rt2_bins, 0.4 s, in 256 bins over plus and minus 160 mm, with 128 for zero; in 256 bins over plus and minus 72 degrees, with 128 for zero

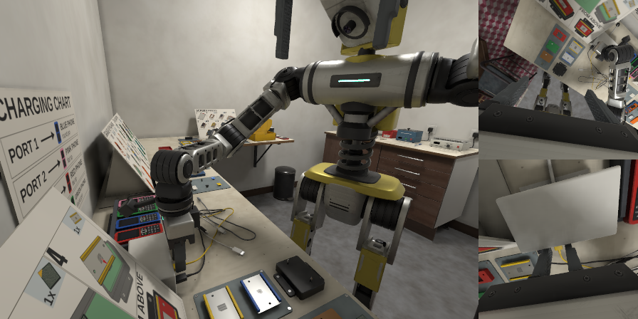R 542 -164 45, -1 -1 -100, -36 -93 1, 26. L 449 57 447, 0 0 -100, 0 -100 0, 110. Base. Camera 736 181 380, -71 -65 -28, -68 73 2

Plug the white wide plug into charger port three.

0 106 133 154 128 128 169 195 128 128 128 128 128 128 0 128 128 128
